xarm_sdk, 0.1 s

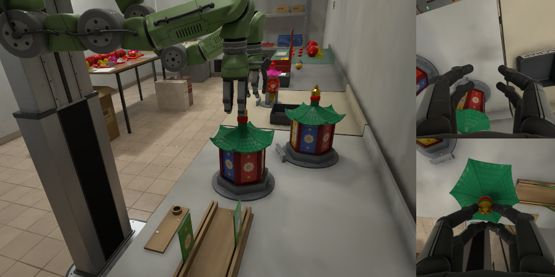R 537 -17 229, 0 0 -100, 13 -99 0, 20, tips 18 -18 147, 18 18 147, -18 7 142, -18 -6 142. L 534 325 180, 7 -2 -100, 26 97 0, 44, tips 18 30 147, 18 -30 146, -18 -30 147, -18 30 147. Base. Camera 704 -679 473, -32 84 -43, 94 33 -6
right.set_servo_cartesian([537.3, -16.8, 229.1, 180.0, 0.2, 7.7])
right.set_gripper_position(136)
right.move_thumb(18.5, -17.9, 146.6)
right.move_index(18.4, 18.2, 146.7)
right.move_middle(-18.4, 6.8, 142.1)
right.move_ring(-18.4, -5.7, 142.0)
left.set_servo_cartesian([534.2, 325.1, 180.2, -179.9, 4.0, 165.2])
left.set_gripper_position(294)
left.move_thumb(18.4, 29.8, 146.9)
left.move_index(18.4, -29.8, 146.2)
left.move_middle(-18.4, -29.7, 147.1)
left.move_ring(-18.4, 29.6, 146.8)
base.move(0.0, 0.0, 0.0)

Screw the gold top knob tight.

right.set_servo_cartesian([538.3, -8.1, 229.4, 179.9, 0.2, -19.3])
right.set_gripper_position(38)
right.move_thumb(18.0, -5.5, 141.9)
right.move_index(18.4, -0.4, 139.7)
right.move_middle(-18.4, 2.1, 140.3)
right.move_ring(-18.4, -1.6, 139.5)
left.set_servo_cartesian([534.3, 325.4, 180.4, -180.0, 4.0, 165.2])
left.set_gripper_position(297)
left.move_index(18.4, -30.1, 146.3)
left.move_middle(-18.4, -30.1, 146.3)
left.move_ring(-18.4, 30.0, 147.2)
base.move(0.0, 0.2, 0.0)
